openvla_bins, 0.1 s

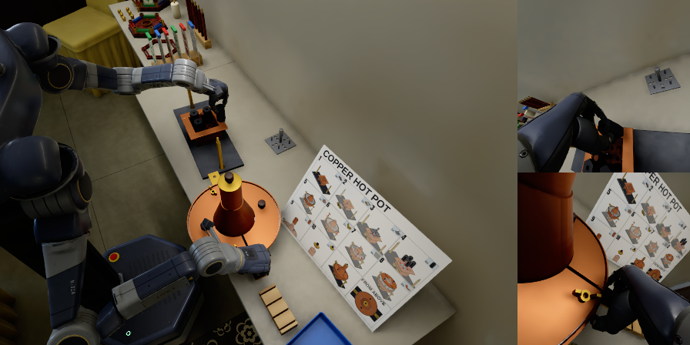R -12 266 951, 3 61 79, 91 -34 23, 37, tips 15 11 124, 15 83 126, 7 43 74, -10 40 66, -22 39 60. L -139 -231 1194, 1 61 79, -57 65 -50, 12, tips 15 -28 124, 16 -67 125, 7 -44 65, -10 -41 57, -21 -40 52. Base. Camera 1741, -1 -62 -79

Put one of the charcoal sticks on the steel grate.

128 128 128 128 128 128 97 128 128 128 128 128 128 128 128 128 128 128 128 128 128 128 146 129 127 128 126 126 0 128 128 128 128 128 128 128 128 128 128 128 128 128 128 128 128 128 128
